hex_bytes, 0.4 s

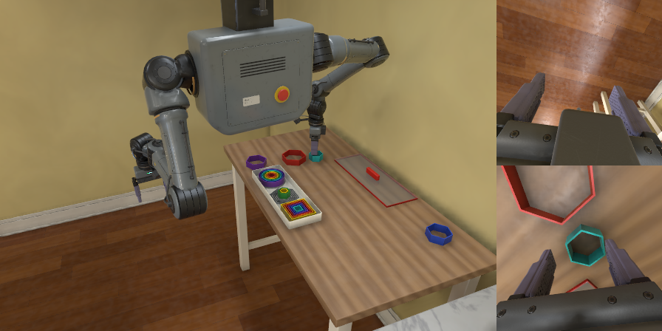R 273 830 1547, 0 100 0, 20 0 98, 71. L -393 781 1147, 0 100 0, 91 0 41, 94. Base. Camera 1753, -2 51 86, 100 5 0

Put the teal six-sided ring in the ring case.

7A786381C8098087903EA800800800800800800000800800800
